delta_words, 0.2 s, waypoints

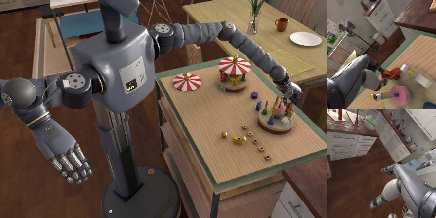R -271 574 440, 0 100 0, 76 0 -65, 96, tips 15 -12 123, 21 106 124, 4 106 125, -13 107 122, -28 104 102. L 591 925 1035, 0 100 6, -99 1 -12, 9, tips 16 -29 124, 16 -61 126, 6 -45 63, -11 -43 56, -22 -42 51. Base. Camera 1903, -4 67 74, 100 5 0

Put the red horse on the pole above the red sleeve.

R right 0 L left 6 up 23 away 3 cw 3 open 6t500504500i499494500m500500502r500501502l501501501 B500500500
